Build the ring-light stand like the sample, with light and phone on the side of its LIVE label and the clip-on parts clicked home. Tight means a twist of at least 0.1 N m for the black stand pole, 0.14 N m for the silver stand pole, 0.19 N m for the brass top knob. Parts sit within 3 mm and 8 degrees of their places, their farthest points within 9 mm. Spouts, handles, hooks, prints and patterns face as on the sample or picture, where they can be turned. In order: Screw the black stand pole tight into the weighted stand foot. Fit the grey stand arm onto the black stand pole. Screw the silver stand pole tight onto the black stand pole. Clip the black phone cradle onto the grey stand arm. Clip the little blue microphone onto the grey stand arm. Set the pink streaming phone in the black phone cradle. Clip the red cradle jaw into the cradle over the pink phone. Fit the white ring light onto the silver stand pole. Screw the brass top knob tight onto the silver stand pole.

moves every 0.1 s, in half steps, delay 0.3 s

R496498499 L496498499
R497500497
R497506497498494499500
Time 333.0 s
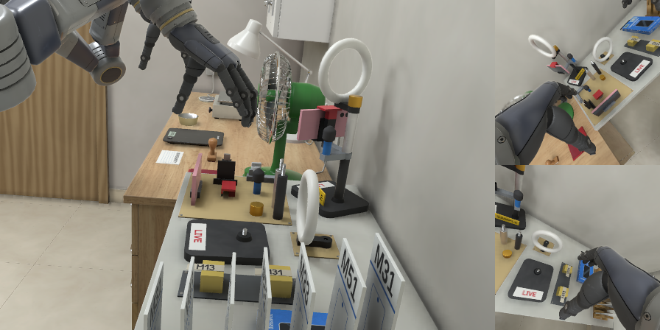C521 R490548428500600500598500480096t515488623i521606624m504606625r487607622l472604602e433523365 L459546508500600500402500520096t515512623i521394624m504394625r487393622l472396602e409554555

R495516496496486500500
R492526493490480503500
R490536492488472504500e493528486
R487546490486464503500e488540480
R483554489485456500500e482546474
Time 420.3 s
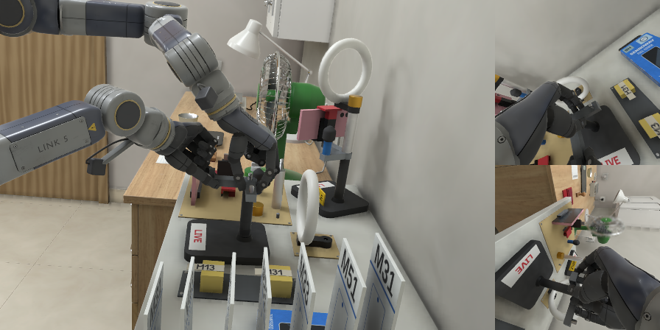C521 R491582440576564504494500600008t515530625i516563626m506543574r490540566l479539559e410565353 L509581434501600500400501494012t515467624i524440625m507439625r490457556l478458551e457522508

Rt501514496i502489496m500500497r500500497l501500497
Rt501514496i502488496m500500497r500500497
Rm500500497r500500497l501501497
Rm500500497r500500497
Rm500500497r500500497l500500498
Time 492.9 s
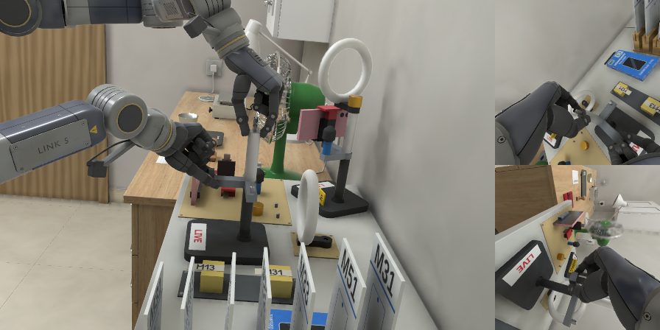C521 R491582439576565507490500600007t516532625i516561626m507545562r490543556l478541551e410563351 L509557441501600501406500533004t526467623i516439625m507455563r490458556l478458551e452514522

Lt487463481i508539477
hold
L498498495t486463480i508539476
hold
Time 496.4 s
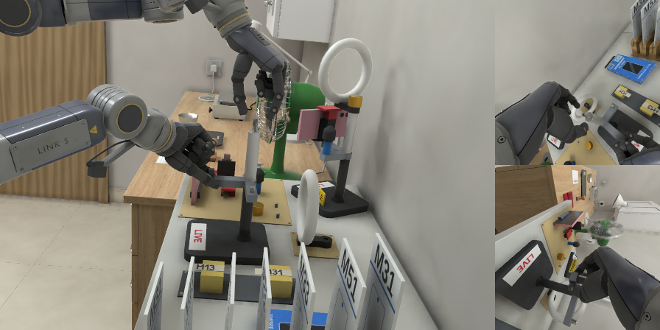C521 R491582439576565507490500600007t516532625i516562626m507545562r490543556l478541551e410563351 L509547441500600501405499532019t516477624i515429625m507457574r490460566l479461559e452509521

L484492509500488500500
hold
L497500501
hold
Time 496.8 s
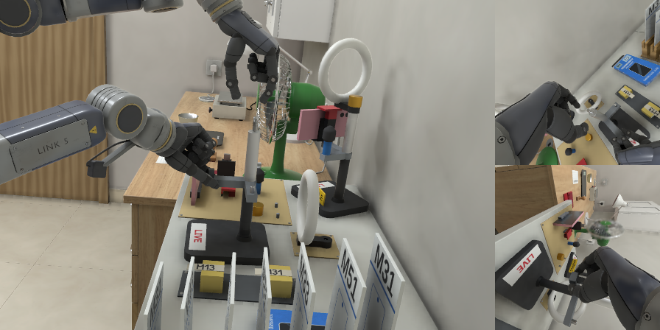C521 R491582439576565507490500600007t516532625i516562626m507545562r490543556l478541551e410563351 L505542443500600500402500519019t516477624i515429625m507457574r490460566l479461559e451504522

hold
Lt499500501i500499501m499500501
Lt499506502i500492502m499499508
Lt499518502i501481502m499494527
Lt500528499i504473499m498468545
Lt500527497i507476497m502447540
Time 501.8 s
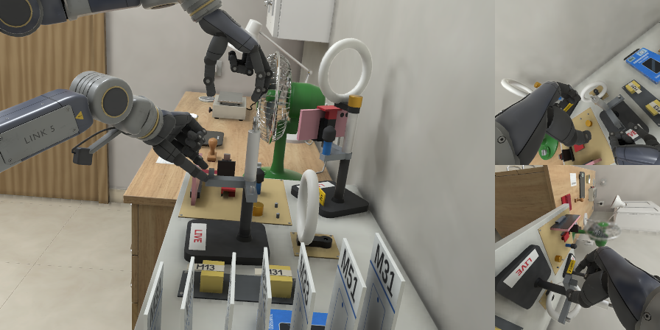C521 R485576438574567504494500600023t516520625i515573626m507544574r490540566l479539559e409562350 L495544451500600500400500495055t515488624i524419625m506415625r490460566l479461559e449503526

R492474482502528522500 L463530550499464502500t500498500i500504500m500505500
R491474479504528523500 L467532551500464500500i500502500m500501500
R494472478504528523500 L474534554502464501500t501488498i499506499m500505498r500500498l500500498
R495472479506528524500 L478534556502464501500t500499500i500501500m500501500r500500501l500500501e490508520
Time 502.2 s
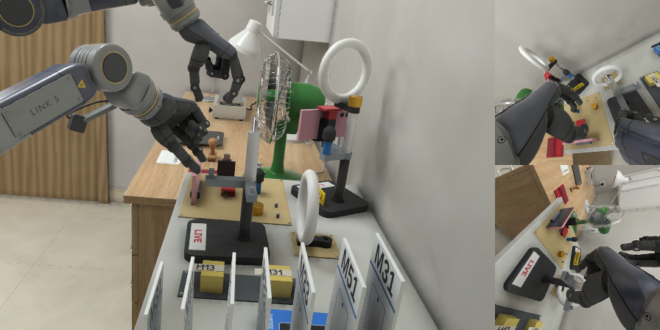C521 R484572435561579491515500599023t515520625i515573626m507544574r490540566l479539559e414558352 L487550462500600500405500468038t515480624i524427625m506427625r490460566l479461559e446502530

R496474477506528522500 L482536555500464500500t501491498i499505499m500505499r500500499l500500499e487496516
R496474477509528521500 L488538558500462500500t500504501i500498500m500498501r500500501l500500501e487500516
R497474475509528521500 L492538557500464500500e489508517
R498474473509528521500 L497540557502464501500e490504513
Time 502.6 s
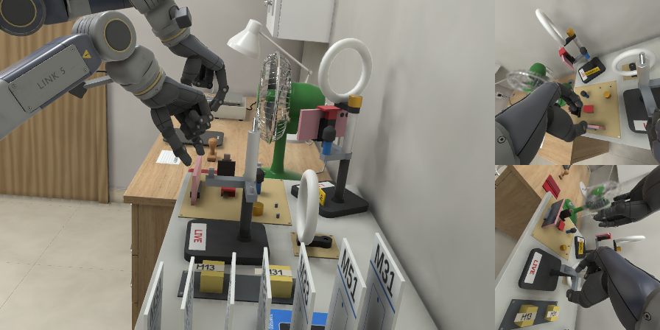C521 R482566430543589483536500593023t515520625i515573626m507544574r490540566l479539559e418554353 L482558474500600500418500443028t515474623i523431625m506430625r490460566l479461559e443504535

R500474474512528520500 L503540557502464501500e491500512
R501474475514528519500 L508540557500464500500e491502512
R504474474514528519500 L511540558500464500500e493498508
R503476475514528519500 L517542560501464498500e498512506
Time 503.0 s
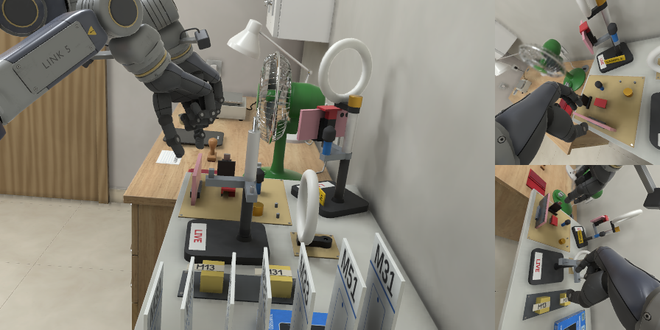C521 R481561424525595484555500584023t515520625i515573626m507544574r490540566l479539559e420550354 L482567487500600500437500422033t515477624i523429625m506428625r490460566l479461560e441505539

R504476474515528517500 L522540558501464498500e499524508
R504476474516528515500 L525542557500464500500e503528503
R506476474517528516500 L528540554502464501500
R506476474518526514500 L530536549503466499500
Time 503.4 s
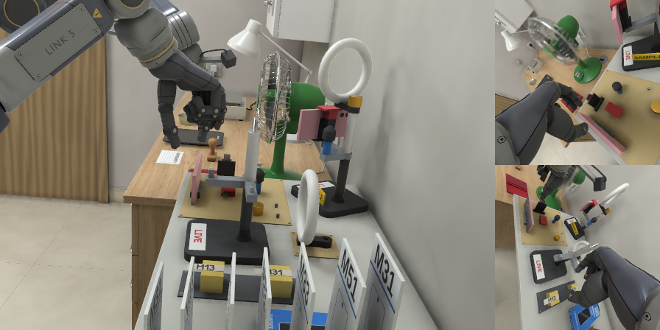C521 R482556419509599491572500570023t515520625i515573626m507544574r490540566l479539559e421548353 L486576501500600500461500408033t515477624i523429625m506428625r490460566l479461560e439507541

R502486484510516508500 L519524529501478498500
R500494494 L504508510
R496498499500500500500
R496498499
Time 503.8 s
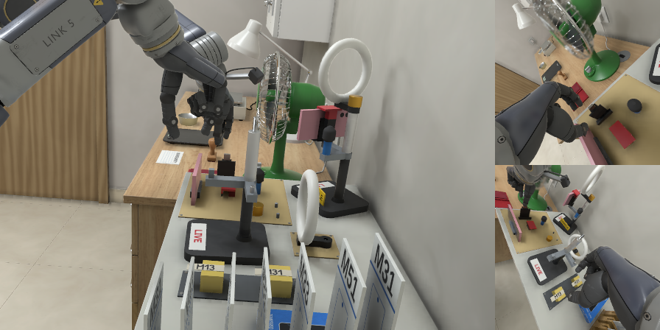C521 R483552415498600502583500556023t515520625i515573626m507544574r490540566l479539559e421547352 L493585511500600500484500401034t515477624i523429625m506428625r490460566l479461560e440513541

hold
hold
L499498497
R498500499 L500496496
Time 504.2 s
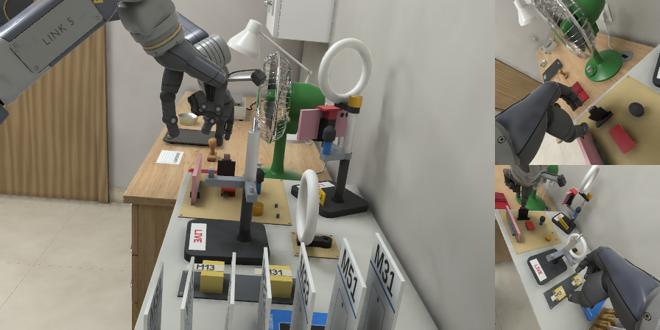C521 R483551414498600502583500556023t515520625i515573626m507544574r490540566l479539559e421547352 L493585511500600501484501401034t515477624i523429625m506428625r490460566l479461560e440513541

hold
hold
hold
R503488488509512506500 L507518514500484500500
R507480477518524509500e497492490 L517534528500470500500
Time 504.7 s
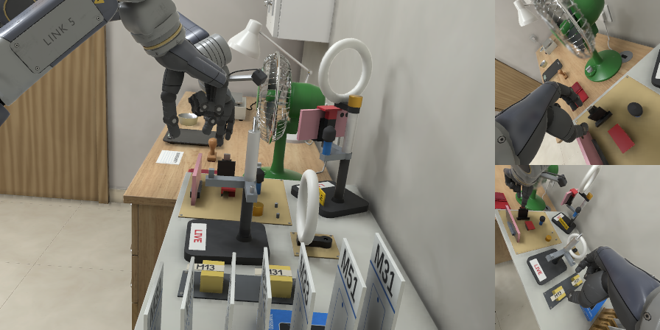C521 R483551414498600502583500556023t515520625i515573626m507544574r490540566l479539559e421547352 L493584510500600501484501401034t515477624i523429625m506428625r490460566l479461560e440513541

R510478474522528511500 L515528523500474500500
R510478474522528511500 L507514509500484500500
R508478475522528509500 L501506503
R509478478521528506500
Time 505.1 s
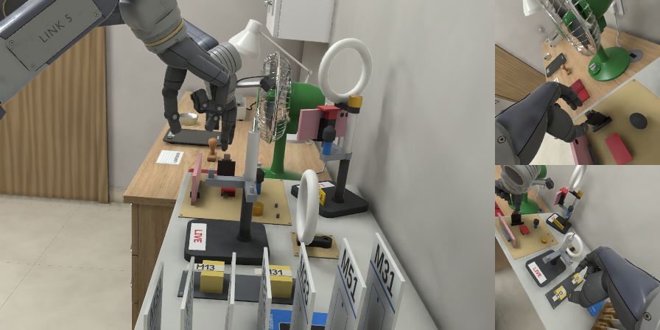C521 R485548411494599513590500543023t515520625i515573626m507544574r490540566l479539559e421546351 L496590515500600500499500400034t515477624i523429625m506428625r490460566l479461560e442517539

R511478477521528506500
R513480477522528504500
R513482477523528503500
R514482480523528503500
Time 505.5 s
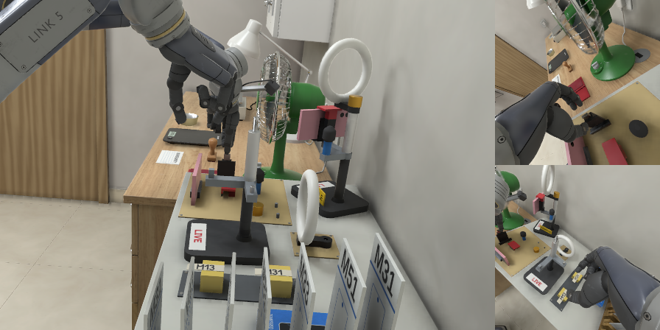C521 R488543407492595531597500523023t515520625i515573626m507544574r490540566l479539559e419547350 L496590515500600500503500400034t515477624i523429625m506428625r490460566l479461560e443518539

R514482482523528503500
R514482482523528501500
R516484483524528499500
R517484483523528496500 L498498499
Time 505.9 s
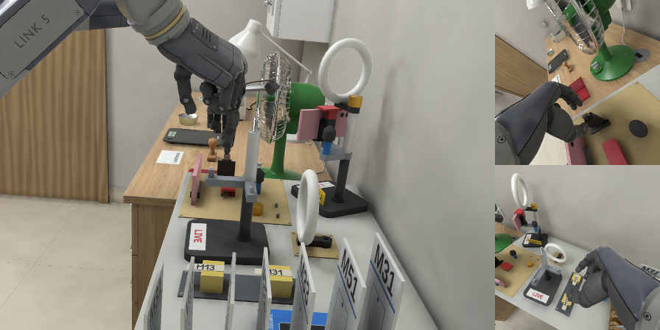C521 R492539403499588548600500502023t515520625i515573626m507544574r490540566l479539559e418550349 L496591515500600500502500400034t515477624i523429625m506428625r490460566l479461560e443518539

R515486484523528496500
R516486487524528494500
R515490489522528494500e488520504
R515490489520528493500
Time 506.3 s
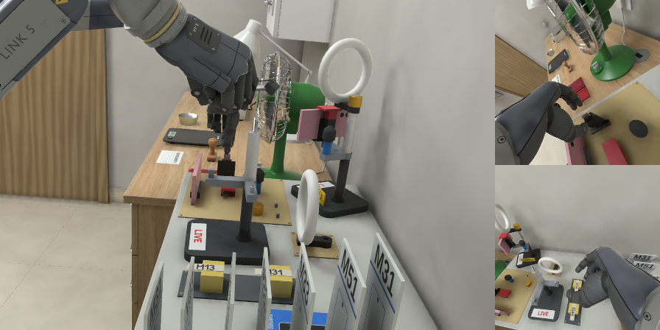C521 R496535400512577562598500480023t515520625i515573626m507544574r490540566l479539559e416554350 L496590515500600500502500400034t515477624i523429625m506428625r490460566l479461560e443518539

R516492491521528491500
R516496493522528489500
R513500494522528489500 L498498499500498500500
R508504497519526490500
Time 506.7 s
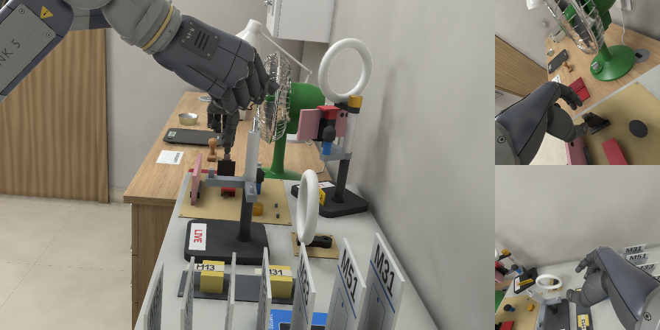C521 R501533398531565570591500459023t515520625i515573626m507544574r490540566l479539559e413559352 L496590515500600500502500400034t515477624i523429625m506428625r490460566l479461560e443518539

R503506499514520491500
R498504499509512493500
R498502499503506497500
hold
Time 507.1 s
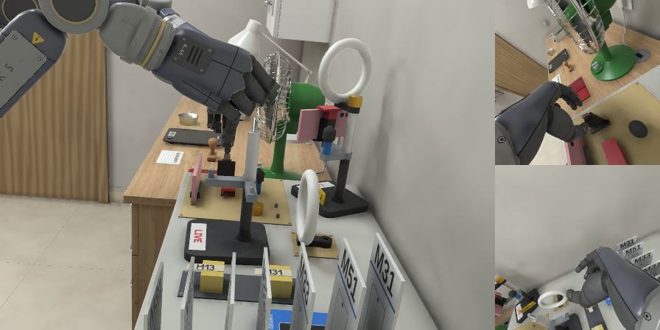C521 R504533397549552570582500443023t515520625i515573626m507544574r490540566l479539559e410567356 L496590515500600500503500400034t515477624i523429625m506428625r490460566l479461560e443518539

hold
hold
hold
R496498499
L497498501
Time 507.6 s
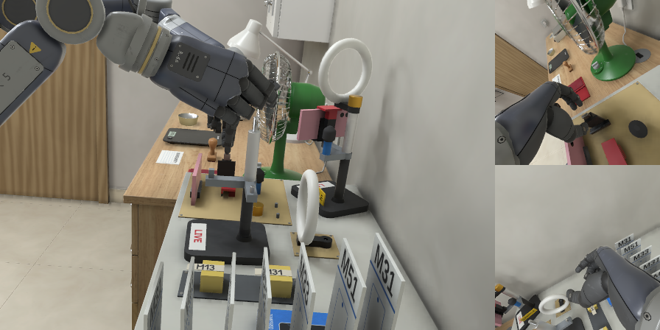C521 R505534397551550570581500441023t515520625i515573626m507544574r490540566l479539559e409568357 L496590515500600500503500400034t515477624i523429625m506428625r490460566l479461560e443518539

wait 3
L498510499
L498522499e504510495
L498532499e505512493
L497536501
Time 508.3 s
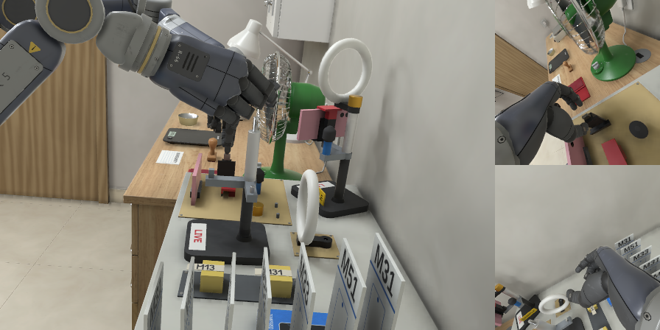C521 R505534397551550570581500441023t515520625i515573626m507544574r490540566l479539559e409568357 L496591515500600500503500400034t515477624i523429625m506428625r490460566l479461560e443519539

L497532501
L498524499
L498516499
L496510499
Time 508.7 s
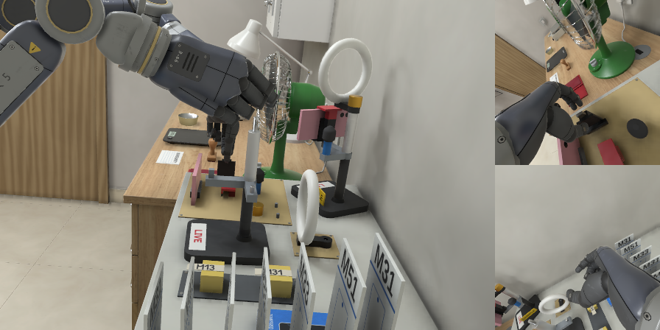C521 R505534397551550570581500441023t515520625i515573626m507544574r490540566l479539559e409568357 L496598515500600500503500400034t515477624i523429625m506428625r490460566l479461560e443522538

hold
hold
L498498499t500495500i500503500m500504500
Lm500505500
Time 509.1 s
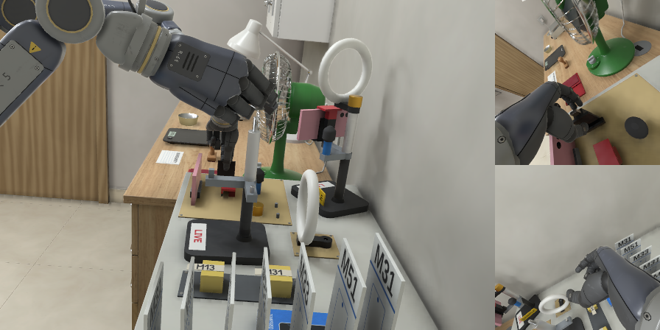C521 R505534397551550570581500441023t515520625i515573626m507544574r490540566l479539559e409568357 L496602515500600500503500400034t515477624i523429625m506428625r490460566l479461560e444524537

Lt500495500i500503500m500505500
Lt500496500i500503500m500505500
Lt500496500i500503500m500505500
Lt500496500i500503500m500505500
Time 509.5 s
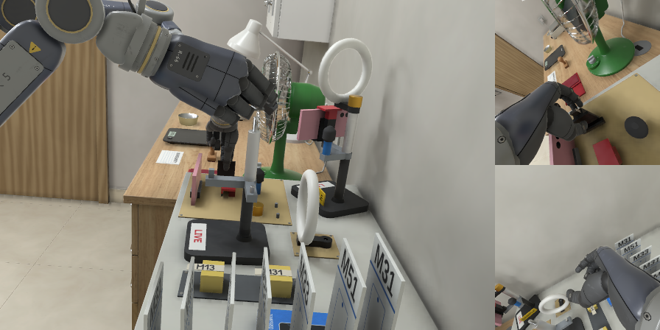C521 R505534397551550570581500441023t515520625i515573626m507544574r490540566l479539559e409568357 L496602515500600500503500400025t515473624i523432625m506433625r490460566l479461560e444524537

Lt500496500i500503501m500505500
Lt499498500i500503501m500505500
Lt499501500i500504500m500500499
Li500506500
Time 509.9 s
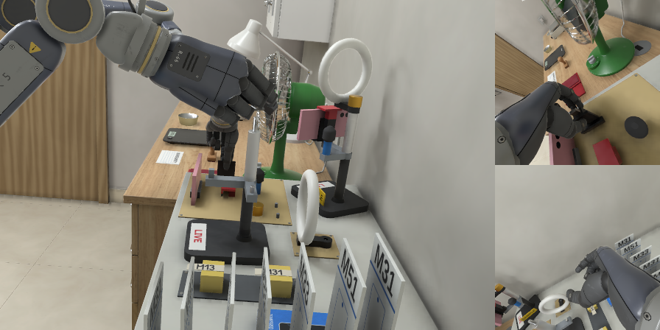C521 R505534397551550570581500441023t515520625i515573626m507544574r490540566l479539559e409568357 L496602515500600500503500400017t516469625i523435625m506438626r490460566l479461560e444524537

Li500506500
Lt500494498i500502499m500502499
Lt502483495i499505497m499507498r500499498l500500498
Lt503475491i498509496m499510496r500500497l501500497
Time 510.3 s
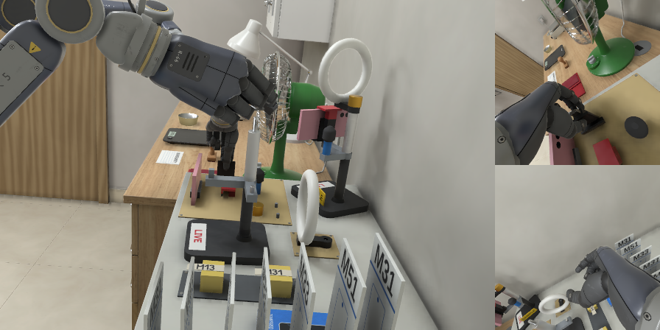C521 R505534397551550570581500441023t515520625i515573626m507544574r490540566l479539559e409568357 L496602515500600500503500400016t515471625i524440626m506438625r490460566l479461560e444524537

Lt503474490i498512495m499512495r500500497
Lr500500497l501499497
Lt503476491r500500497
Lr500500497l500500498
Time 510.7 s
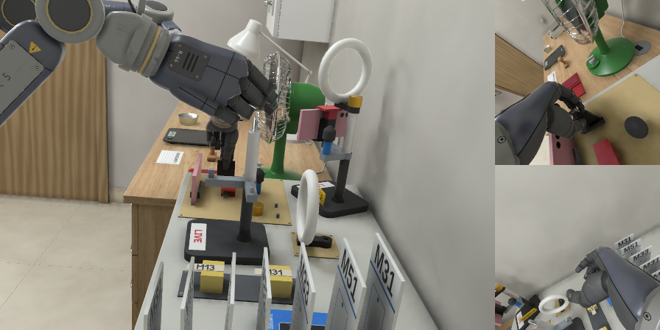C521 R505534397551550570581500441023t515520625i515573626m507544574r490540566l479539559e409568357 L496602515500600500503500400012t515467624i524440625m506439625r490460563l479461557e444524537

Lr500500497l500500498
L498496499
L498486499r500499497l500499498
L496472499500502500500
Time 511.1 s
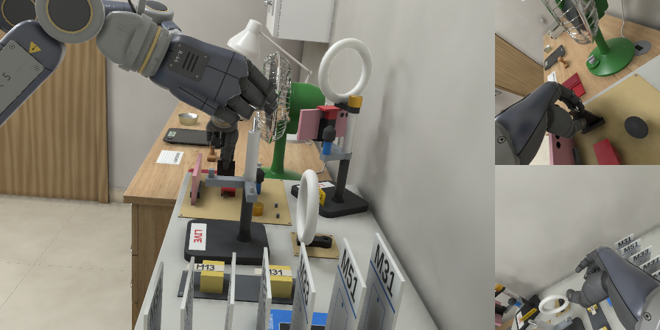C521 R505534397551550570581500441023t515520625i515573626m507544574r490540566l479539559e409568357 L496602515500600500503500400012t515467624i524440625m506440625r490460560l479460554e444524537

L497456492500510500500
Re501500503 L496444483500520500500r499499499l500499499e499462504
L496438466502528501500e501458498
L494440450503534499500e503458493
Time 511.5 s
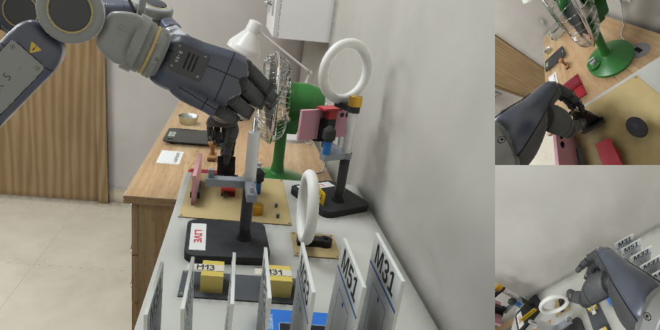C521 R505534397551550570581500441023t515520625i515573626m507544574r490540566l479539559e409568357 L496596515500600500500500400012t515467624i524440625m506440625r490459557l479459552e443521538

L494446439501536498500r500498499
L494452435500536500500
L493454431499536502500
L492460428500536500500e516476472
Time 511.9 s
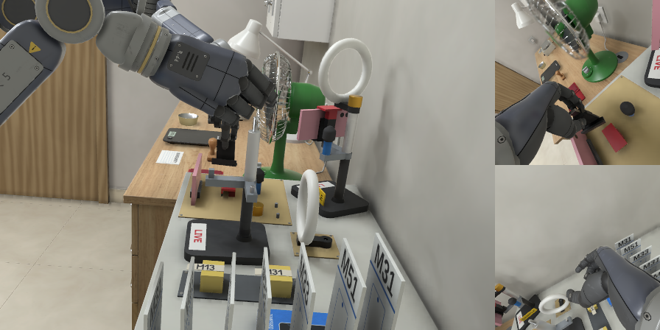C521 R504534397551550570581500441023t515520625i515573626m507544574r490540566l479539559e409568357 L495584505501600501476501403012t515467624i524440625m506440625r490458556l478458551e443512538

L492462428500536500500e514472471
L493464426500536500500
L493466424500536500500
L493468424502536501500
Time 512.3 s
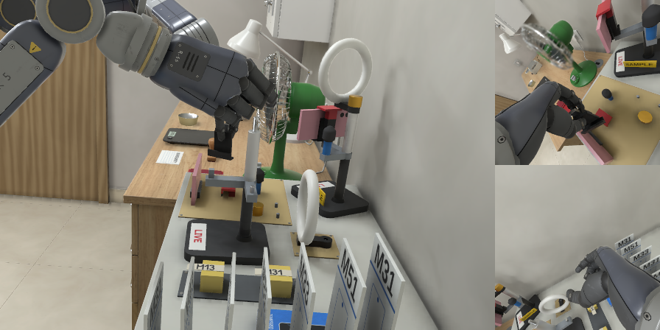C521 R505534397551550570581500441023t515520625i515573626m507544574r490540566l479539559e409568357 L494574489500600502450502413012t515467624i524440625m506440625r490457556l478458551e446506533

L491472425502536501500e515486467
L491472425500536500500e513482467
L493472426500536500500e512484464
L493476426500536500500e512490464
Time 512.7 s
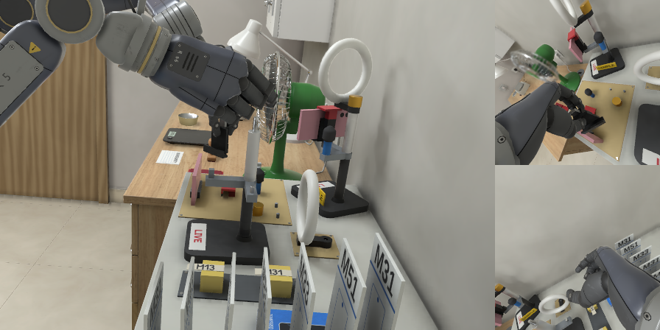C521 R505534397551550570581500441023t515520625i515573626m507544574r490540566l479539559e409568357 L493568473500600503428502431012t515467624i524440625m506440625r490457556l478458551e449503525

L494478429500536500500e511494468
L493480431500536500500e509494471
L494482435499534502500
L492486439499534502500
